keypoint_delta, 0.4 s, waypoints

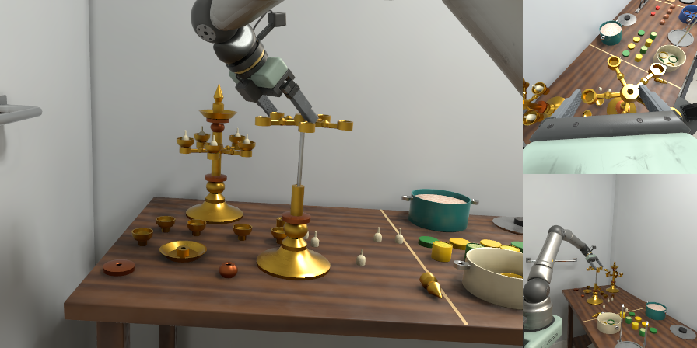R 56 91 901, 59 68 43, 59 0 -81, 106. Base. Camera 376, 1 23 97, 100 -5 0

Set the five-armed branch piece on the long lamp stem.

R500558500506501491495499508 B500500500
